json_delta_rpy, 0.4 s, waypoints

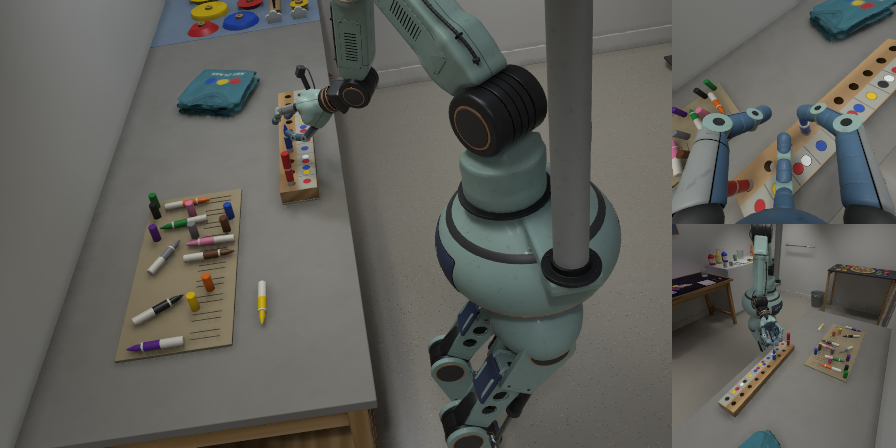R 382 -449 920, 74 -43 -51, -67 -42 -62, 34, tips 0 -25 146, 22 13 147, -21 12 146. Base. Camera 222 915 1720, 5 -77 -64, -99 5 -13

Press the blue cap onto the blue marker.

{"arm": {"position": {"x": 54.2, "y": 77.2, "z": 20.0}, "rotation": {"roll": -0.7, "pitch": 23.6, "yaw": 5.7}, "grip": 0.17, "thumb": {"thumb_x": 0.0, "thumb_y": 6.1, "thumb_z": -0.7}, "index": {"index_x": -7.1, "index_y": -3.3, "index_z": -1.3}, "middle": {"middle_x": 5.2, "middle_y": -2.7, "middle_z": -0.6}}, "base": {"forward": -0.3, "left": -0.2, "turn_left": 0.0}}
